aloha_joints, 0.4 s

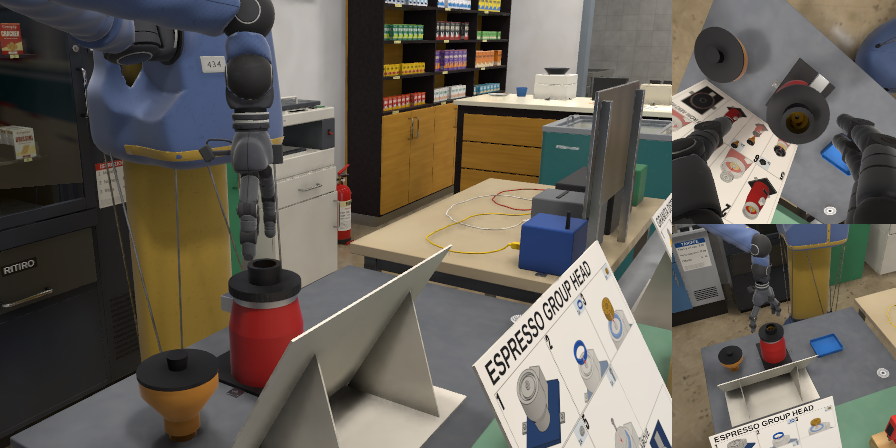R joints 112 54 -117 110 -77 3 10, 733 -389 266, 8 -5 -100, -70 71 -9, 138, tips 0 -82 176, 15 79 178, -15 79 178. Torso joints 735. Base. Camera 1568 -1038 588, -68 68 -28, 71 71 0
[1.948, 0.935, -2.046, 1.914, -1.338, 0.054, 0.169, 0.91, 0.000, -0.082, 0.176, 0.015, 0.079, 0.178, -0.015, 0.079, 0.178, 0.735, 0.000, 0.000, 0.000]

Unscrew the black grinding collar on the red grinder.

[1.996, 0.887, -2.134, 1.886, -1.275, 0.177, 0.392, 0.91, 0.000, -0.081, 0.176, 0.015, 0.079, 0.178, -0.015, 0.080, 0.178, 0.734, 0.000, 0.000, -0.001]
